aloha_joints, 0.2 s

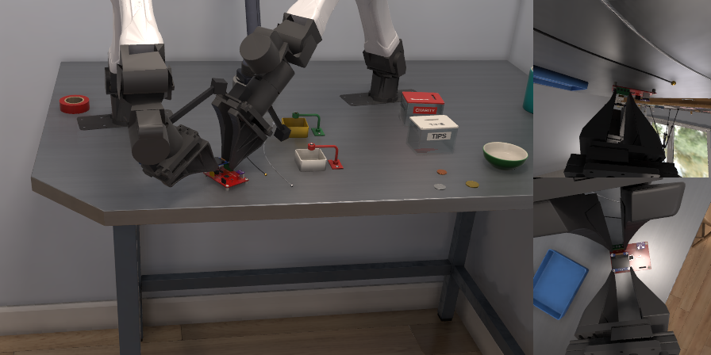R joints -5 26 104 63 61 57, 361 -209 36, -16 50 -85, 91 40 6, 26. L joints 56 33 96 5 81 -8, 341 -161 23, 27 -69 -68, 93 36 0, 19. Camera 1465 -523 611, -83 32 -46, 33 94 5
[0.985, 0.574, 1.668, 0.083, 1.412, -0.147, 0.25, -0.081, 0.461, 1.809, 1.106, 1.061, 1.000, 0.35]

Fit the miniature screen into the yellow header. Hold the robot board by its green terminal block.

[0.985, 0.574, 1.668, 0.083, 1.412, -0.147, 0.12, -0.078, 0.460, 1.812, 1.098, 1.065, 1.014, 0.29]
